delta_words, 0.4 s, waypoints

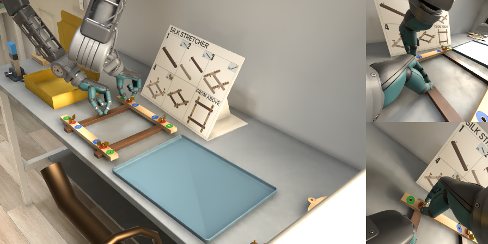R -200 748 1459, 1 100 0, 77 0 64, 8, tips 18 30 124, 15 64 125, 6 44 75, -10 40 66. L -289 775 1385, 22 78 -59, -94 0 -35, 0, tips 20 -37 123, 17 -53 122, 7 -44 73, -10 -41 65. Base. Camera 1599, 0 51 86, 100 0 0

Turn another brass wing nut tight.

R left 10 up 29 near 7 tipaway 1 ccw 10 open 15t507490499i500509500m500500500r500500501 L left 2 down 9 near 1 tipaway 1 tipleft 1 open 6t495505502i498491503m500500499r500500499 B500500500
